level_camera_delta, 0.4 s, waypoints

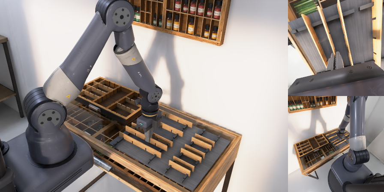R 38 745 912, 0 100 0, 60 0 80, 3. Base. Camera 780, 1 51 86, 100 -3 0

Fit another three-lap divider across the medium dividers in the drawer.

R485469521500500500497 B500500500
